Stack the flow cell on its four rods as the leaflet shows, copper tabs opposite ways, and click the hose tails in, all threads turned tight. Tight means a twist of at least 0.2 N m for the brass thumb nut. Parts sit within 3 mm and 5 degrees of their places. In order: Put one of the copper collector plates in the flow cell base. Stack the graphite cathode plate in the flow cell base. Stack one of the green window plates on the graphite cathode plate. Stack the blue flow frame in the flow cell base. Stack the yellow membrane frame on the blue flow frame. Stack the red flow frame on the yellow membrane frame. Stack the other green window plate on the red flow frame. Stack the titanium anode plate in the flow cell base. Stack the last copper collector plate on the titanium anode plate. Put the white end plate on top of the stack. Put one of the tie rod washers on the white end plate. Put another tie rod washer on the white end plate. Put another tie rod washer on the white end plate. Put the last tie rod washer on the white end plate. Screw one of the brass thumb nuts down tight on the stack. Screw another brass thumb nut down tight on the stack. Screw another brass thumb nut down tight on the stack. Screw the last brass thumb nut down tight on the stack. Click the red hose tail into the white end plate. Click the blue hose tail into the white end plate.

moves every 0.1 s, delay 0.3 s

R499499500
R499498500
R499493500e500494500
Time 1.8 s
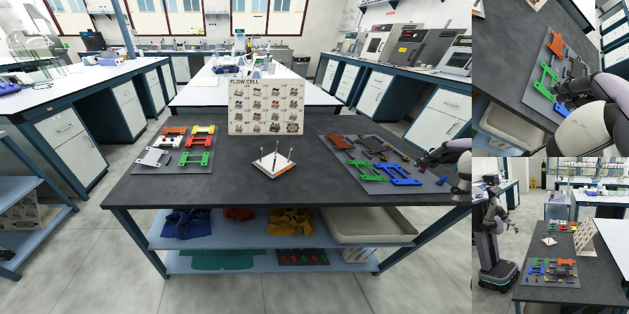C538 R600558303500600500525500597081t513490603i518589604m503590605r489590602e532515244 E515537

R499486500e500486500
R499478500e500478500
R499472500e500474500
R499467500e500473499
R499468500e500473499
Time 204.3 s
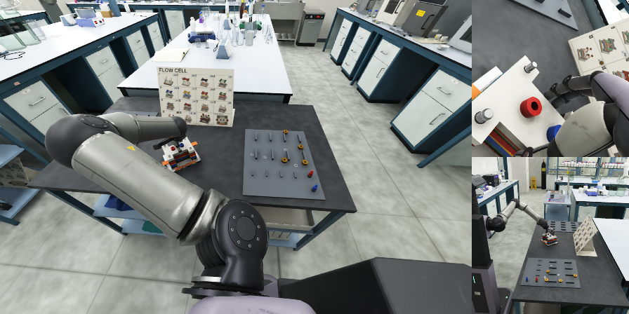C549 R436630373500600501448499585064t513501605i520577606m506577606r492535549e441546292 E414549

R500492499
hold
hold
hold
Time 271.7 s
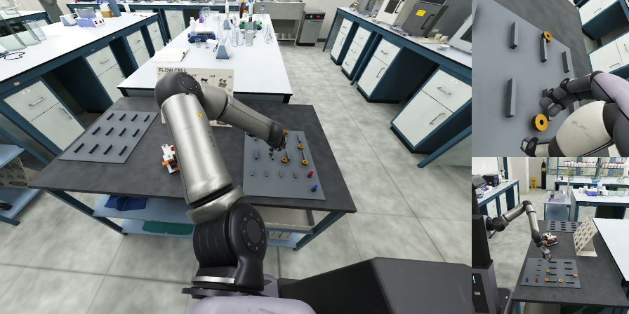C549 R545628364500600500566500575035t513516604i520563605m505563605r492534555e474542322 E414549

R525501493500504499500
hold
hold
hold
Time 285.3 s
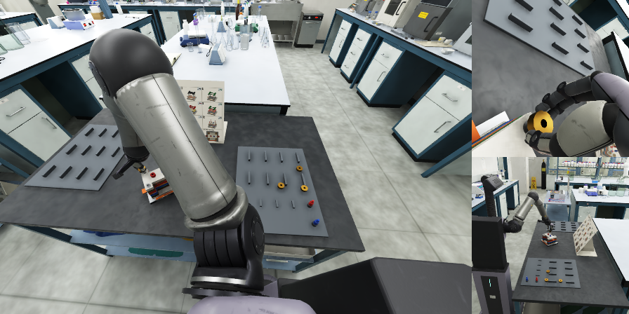C549 R411624338500600500422499562019t513523604i520553605m506555605r492536547e469522300 E414549

R501499499
R501498499
hold
hold
hold
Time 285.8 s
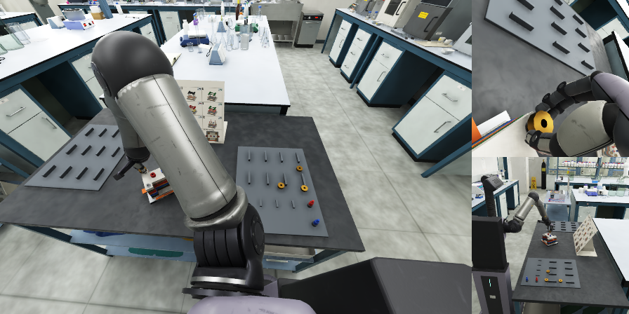C549 R411625338500600500422499562019t513523604i520553605m506555605r492536547e469522301 E414549

hold
R501499499t502513497i499493498m499494498
Rt501506499i499497499m500497499
R499499502t500499500i500501500m500501500
R495499503t500498500i500502500m500502500
R491499501t500497500i500503500m500503500
R488500498t500498500i500504500m500504500
R485500498t500500499
R484500500
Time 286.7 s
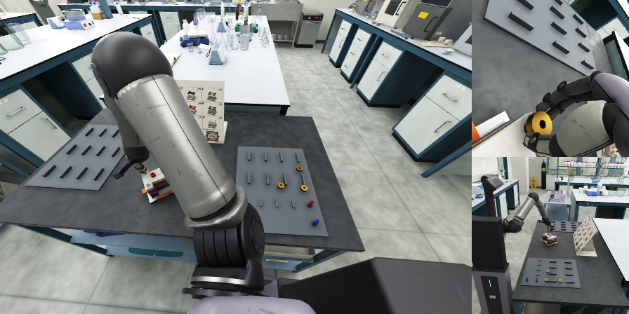C549 R410625339500600500421500562024t513519605i520555605m506556605r492536547e468523301 E414549

R484499505t501504499i500501500
R485499510t501507499
R491499515t500509499
R498499518t498510499
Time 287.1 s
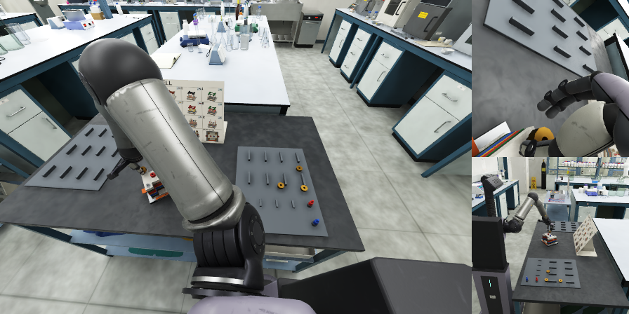C549 R406626339500600500421500562035t512512605i520558605m506560605r492536547e465524300 E414549

R507499517t496509499
R515499513t494505499
R519500505t493500500
R519500497t494497500
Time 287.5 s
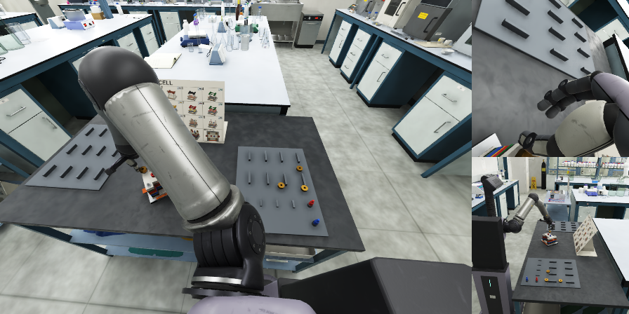C549 R403625344500600500422500562027t518520604i520558605m506560605r492536547e463526301 E414549

R516500490t495494501
R512500486t497491502
R506500483t500489502
R501500482t502489502
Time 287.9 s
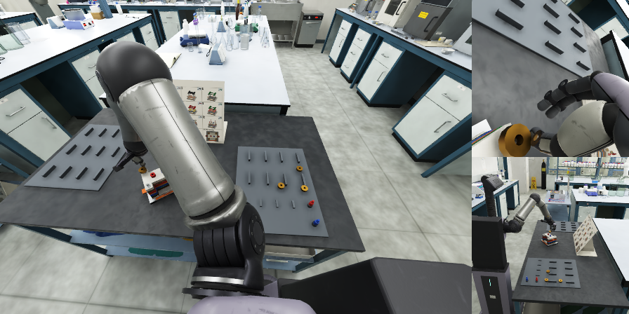C549 R408625345499600500422499562020t511527602i520558605m506560605r492536547e467525303 E414549

R494500484t505491501
R489499488t507494501
R486499493t507498501
R485500499t505501500
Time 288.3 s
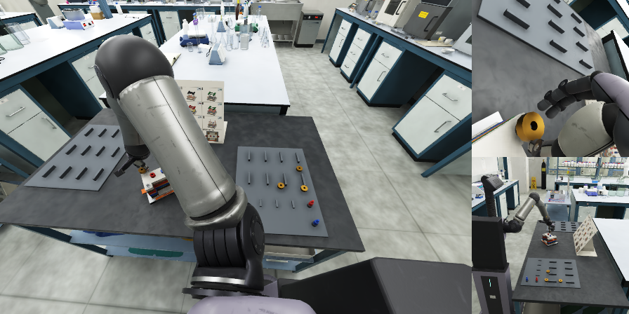C549 R410626341499600500422499562030t506516604i520558605m506560605r492536547e468524302 E414549

R486500505t503503500
R487500509t501504500
R492499514t500506500
R499499517t498506500
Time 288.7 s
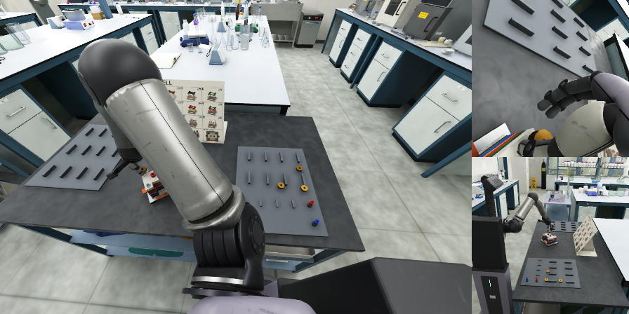C549 R406626339500600500422500562036t515511605i520558605m506560605r492536547e465524299 E414549

R508499517t496507499
R515499513t493506499
R520500505t491503499
R521500497t491498500
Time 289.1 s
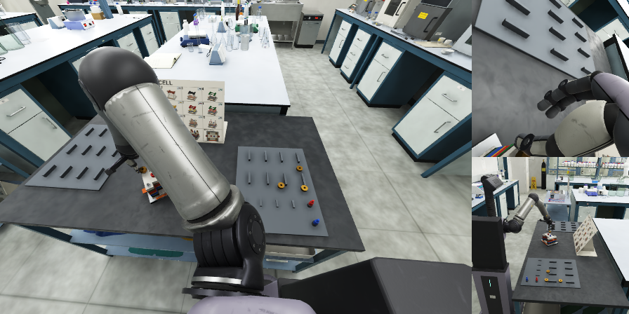C549 R403626343500600500422500562031t520516605i520558605m506560605r492536547e463526301 E414549

R517501489t493494501
R512501485t496491501
R506501483t499489502
R501501483t502489502
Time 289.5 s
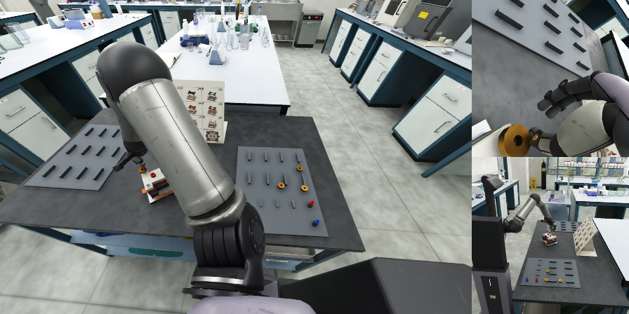C549 R408625345499600500422499562021t511526602i520558605m506560605r492536547e467526303 E414549

R495500485t505491501
R490499487t507495501
R486499493t506499500
R485499498t505502500
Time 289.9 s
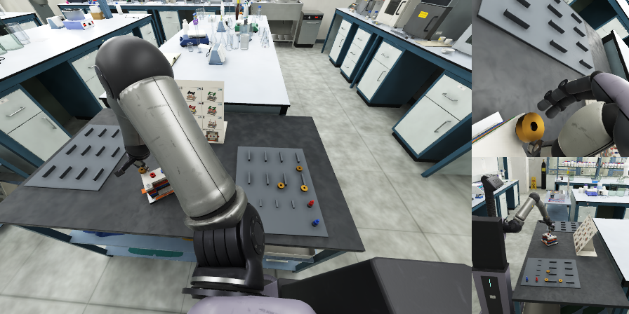C549 R410626341499600500422499562031t506516604i520558605m506560605r492536547e468524302 E414549

R486500504t503503500
R487499509t502505500
R492499515t500506500
R499500517t498506499
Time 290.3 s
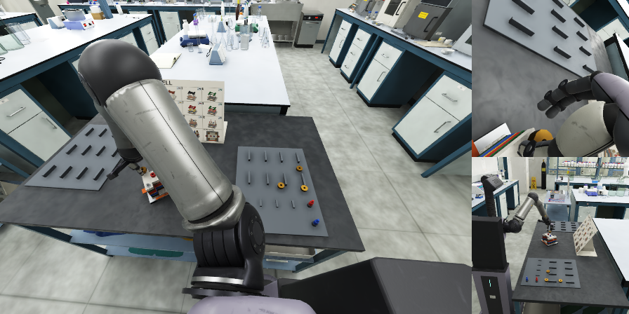C549 R406626339500600500422500562036t514511605i520558605m506560605r492536547e464524300 E414549

R508499517t496507499
R515500513t493506499
R520500505t492502500
R521501497t492498500
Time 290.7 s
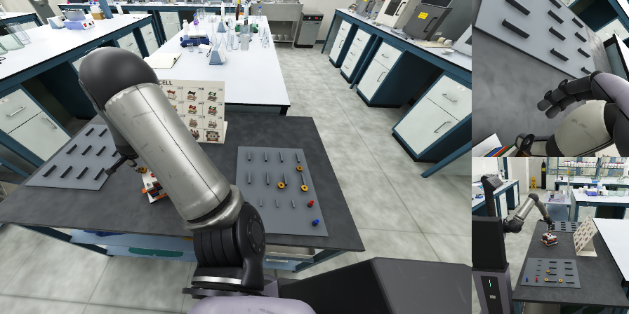C549 R403626344500600500422500562031t520516604i520558605m506560605r492536547e463526301 E414549

R517501489t493494501
R512501485t496491501
R506500483t499489502
R501500483t502489502
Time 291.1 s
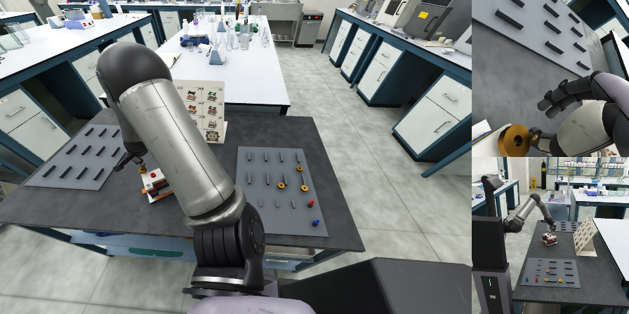C549 R408626345499600500422499562020t512526602i520558605m506560605r492536547e467526303 E414549

R495500484t505492502
R490500487t507495501
R487499493t507499500
R485499499t505501500
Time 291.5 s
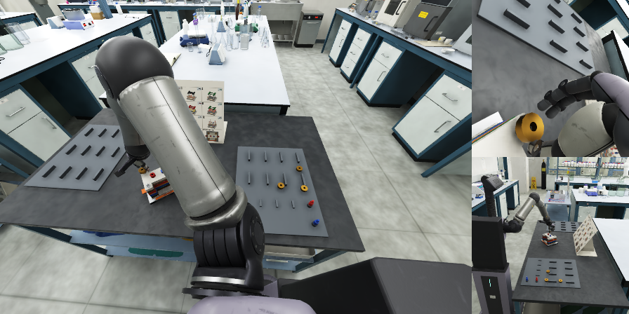C549 R410626341499600500421499562031t506516604i520558605m506560605r492536547e468524302 E414549

R486499505t503503500
R487500509t502505500
R492500514t500507499
R499500517t498507499
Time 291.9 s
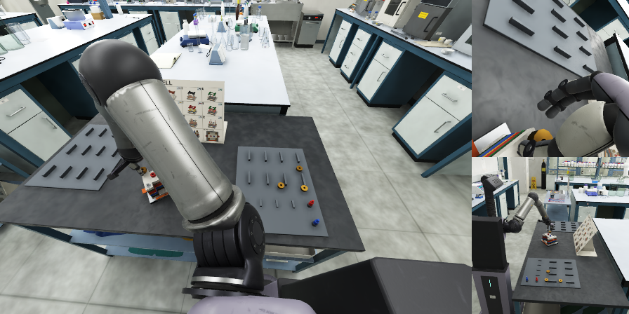C549 R406626339500600500421500562036t514511605i520558605m506560605r492536547e464524300 E414549

R508499517t496508499
R515499513t493506499
R519500505t492502500
R520500497t492498500
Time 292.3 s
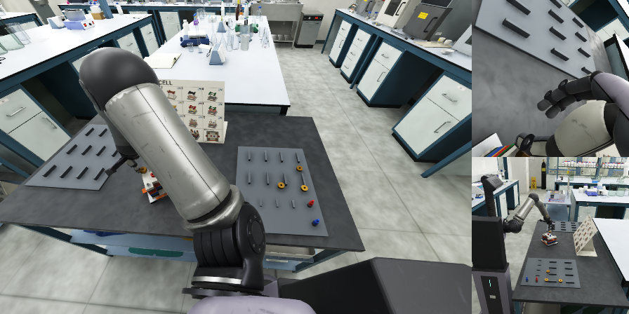C549 R403626344500600500422500562030t520516604i520558605m506560605r492536547e463527301 E414549

R517501489t493494501
R513501485t496492501
R507501483t499489502
R503501483t502489502
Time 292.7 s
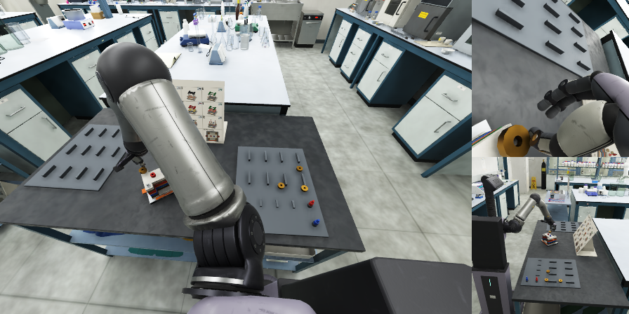C549 R408626345499600500422499562021t512526602i520558605m506560605r492536547e466526303 E414549

R502500484t504491502
R504499487t506494501
R504499492t504500500i500502500r500499501
Rt502504500r500499504
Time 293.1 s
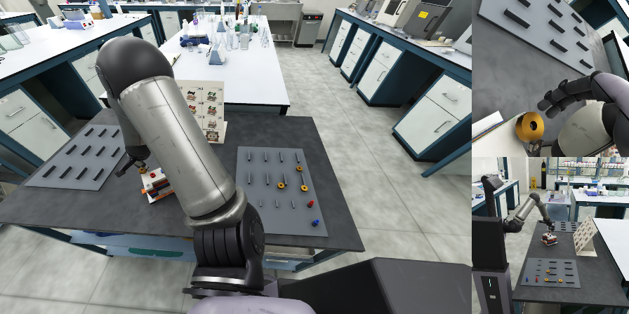C549 R410626341500600500421499562031t507516604i520558605m506560605r492536547e468524302 E414549

Rr500499505
Rm499501500r500500506
Rr500499505
Rt500501500r500499504
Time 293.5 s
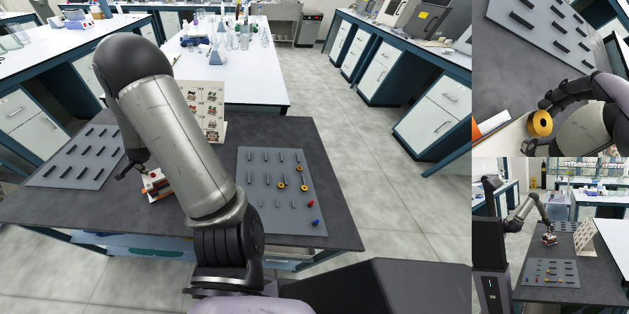C549 R411626339499600500422499562032t512515604i520560605m506560605r492535549e468523301 E414549

R499499500
R496499503
R492499502
R489499499
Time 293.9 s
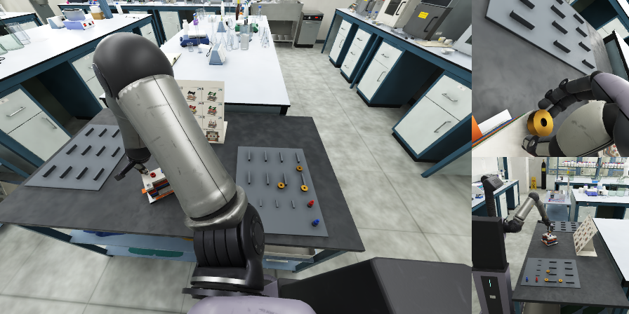C549 R411626339500600500422499562031t513518605i520560605m505561605r492534555e468523301 E414549

R487499497
R485500498
R484500503t501505499
R485500508t501507499
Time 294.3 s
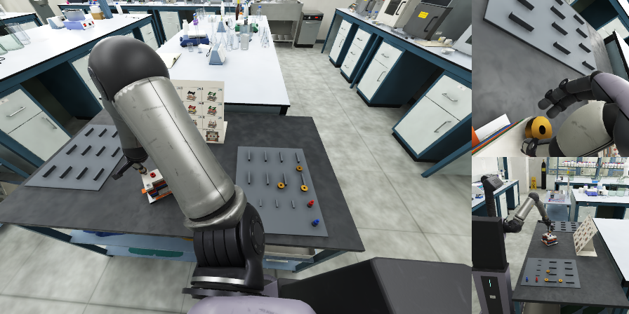C549 R409626339500600500422500562034t512515605i520560605m505561605r492534555e467524301 E414549

R488499513t501509499
R495499517t499510499
R503499518t497509499
R512500516t495506499
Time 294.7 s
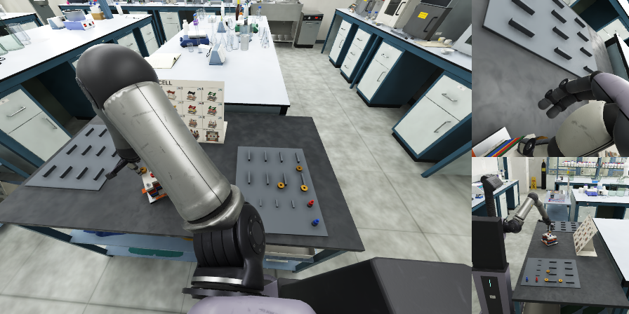C549 R404626340500600500422500562035t515513605i520560605m505561605r492534555e463525300 E414549

R517500509t494501500
R519500500t496498500
R517500492t497496501
R513499487t499494501
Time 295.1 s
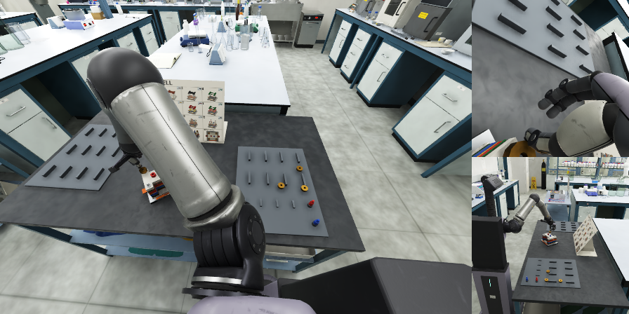C549 R405626345500600500422500562024t514525603i520560605m505561605r492534555e464527302 E414549

R508500484t500492501
R503499483t502491501
R497500484t503491501
R491499486t506494501
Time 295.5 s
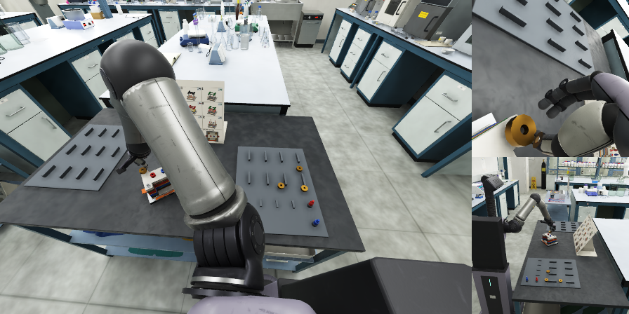C549 R410626344499600500421499562024t509525603i520560605m505561605r492534555e468525304 E414549

R487499491t507497501
R484499496t506500501
R484499502t504502500
R485500507t502504500
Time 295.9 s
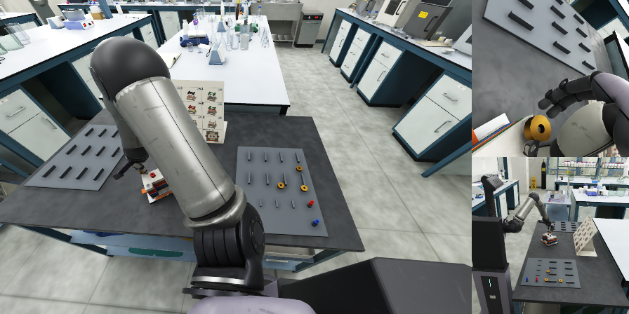C549 R409627339500600500421500562034t510514604i520560605m505561605r492534555e467524301 E414549

R489499512t501505500
R496500517t499506499
R504499517t497505499
R512499515t495505499
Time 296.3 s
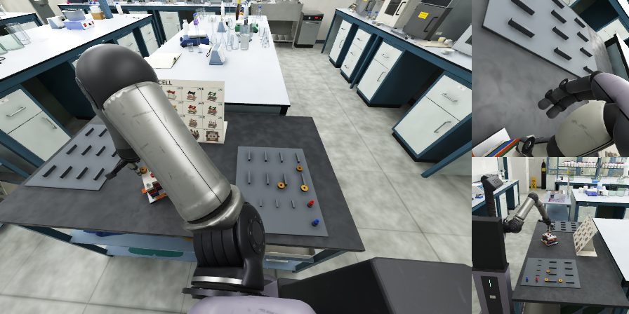C549 R404627340500600500422500562035t516514605i520560605m505561605r492534555e463525300 E414549

R517500509t493502500
R520501501t491499500
R519501493t491495501
R516501487t492491501
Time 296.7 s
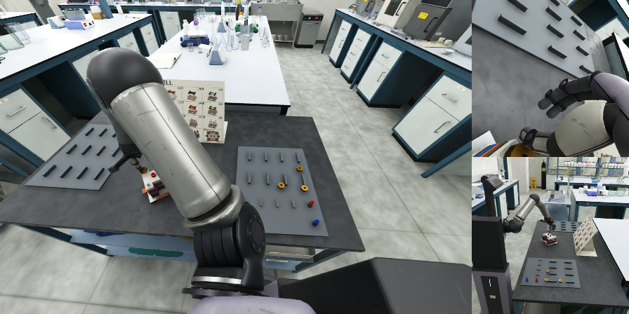C549 R405626345499600500422499562025t519523604i520560605m505561605r492534555e464527302 E414549

R511501484t495488502
R505501482t499485502
R503500482t502485502
R503500485t505491501
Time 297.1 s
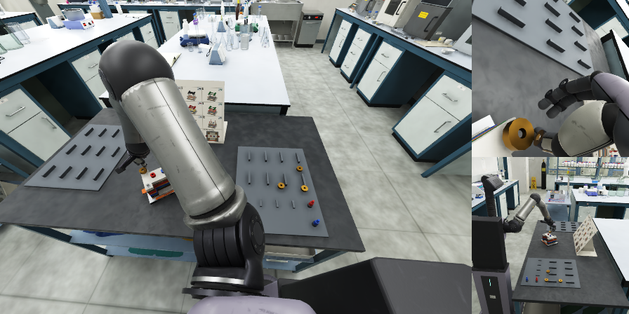C549 R409626344499600501422499562019t508529602i520560605m505561605r492534555e467525303 E414549

R504499490500510500500t505498501
R505500496499527499500t504504500
R504500499499543499500t503506500
R502500499500552499500
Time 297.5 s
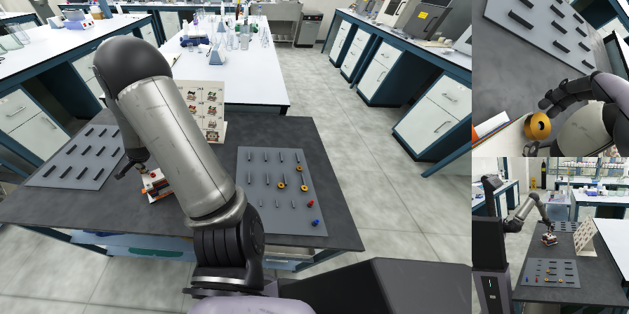C549 R411627339499600500422499562036t509512605i520560605m505561605r492534555e468524302 E414549

R498499497501546500500
R495498496501529501500
R496498496
hold
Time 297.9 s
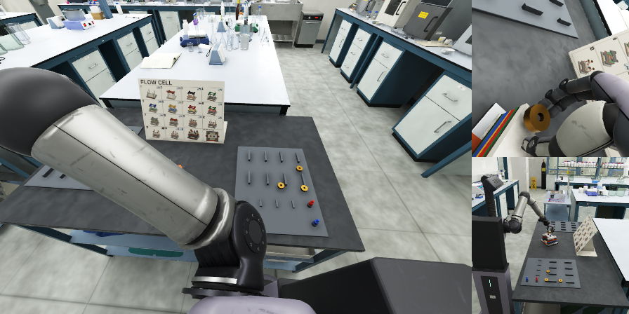C549 R413627340501600499459502591031t513517605i520560605m505561605r492534555e452525281 E414549

R501499499501501500500
R501499499
hold
hold
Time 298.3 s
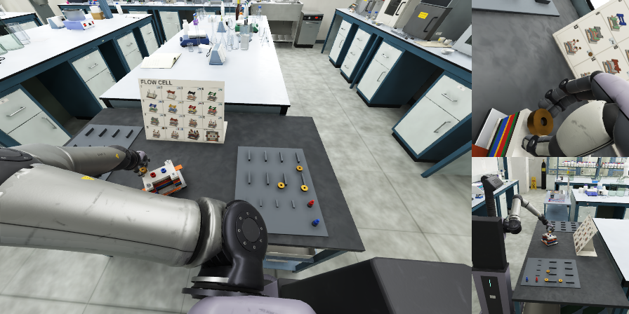C549 R411627339500600499476501597031t513518605i520560605m505561605r492534555e441535264 E414549

hold
Rt500504500i500496500m500497500
R500498499t500505500i500495500m500496500
Rt500505500i500495500m500496500
Rt500505500i500494500m500496500
Rt500500499i500498500m500496501
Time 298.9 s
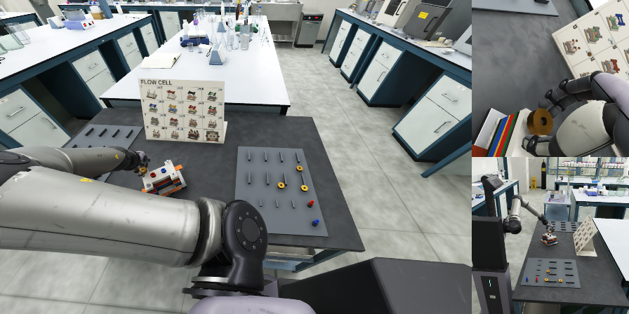C549 R412627339500600500476500597030t513518605i520560605m505560605r492534555e441536263 E414549

Ri500500499m500496500
Rt500507498i499496499m500499499
Rt501519495i498490497m500494497r500500498
Rt502525493i498487497m500491496
R501499499t502523493i498488496r500500497
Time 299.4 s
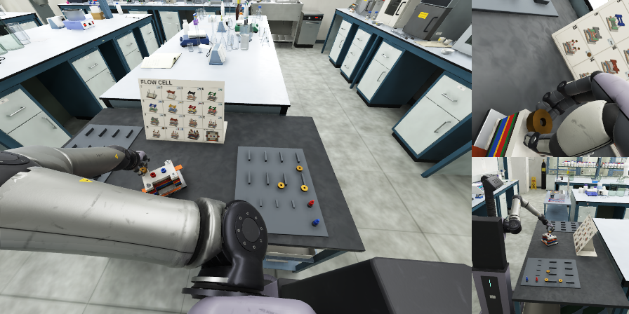C549 R411627339500600500476500597023t513520604i520556605m505555606r492534555e441536263 E414549

Ri498487496m500490496
Rt502522492r500500498
Rr500500498
Rt501523491m499489495r500500498
Rt501524491i498486495r500500498
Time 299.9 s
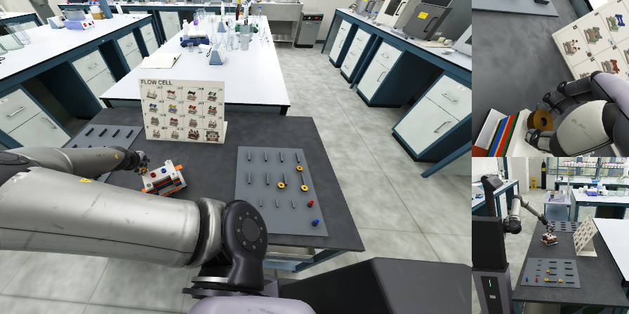C549 R411627339500600500476500597019t513524604i520554605m506555605r492534552e441536263 E414549

R501499500500504500500r500500498
R502499500500511500500t502525490r500500498
R501499500500518500500t502527489i497485495m500488495r500501498
R501499499500522500500t503529487i497484494m500487494
R501499499500524500500e487538475
R502499499501524500500r500501499
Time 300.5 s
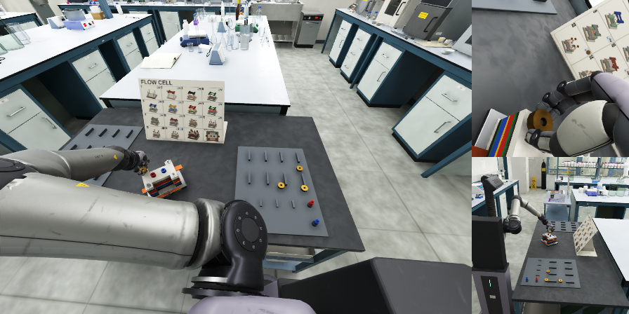C549 R411627339500600500480500598018t513524604i521554605m505555605r492534549e440538261 E414549

R502499498501525500500m499486494e493525490
R502499498501525500500
R502499499500525500500e495514502
R502499499500524500500
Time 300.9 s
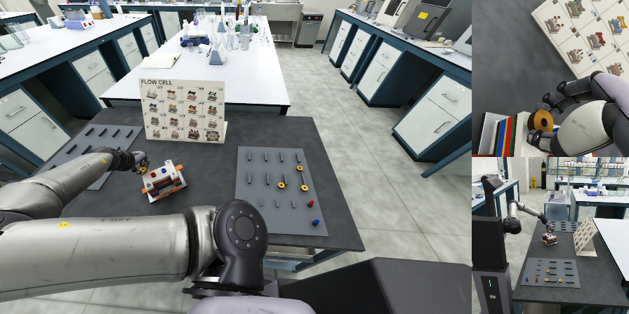C549 R411626339500600499506501600018t511524604i521553605m506555605r492535548e435550252 E414549

R502499499500524500500
R502499499500524500500
R502499499500525500500t506529487r499501500
R502499498500525500500
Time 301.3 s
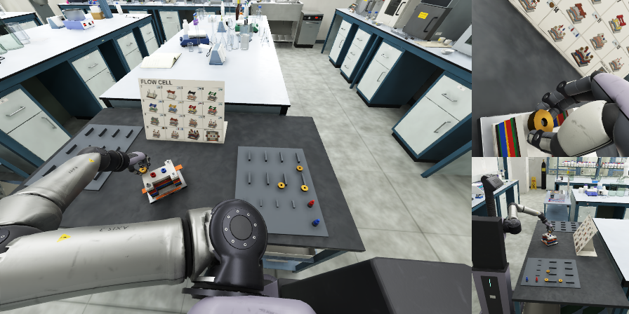C549 R411627339500600500533500594018t511524604i521553605m506556605r492536547e433556251 E414549

R502499498500522500500
R502499498500517500500
R502499498500512500500t507529487m498485493
R502499498500510500500
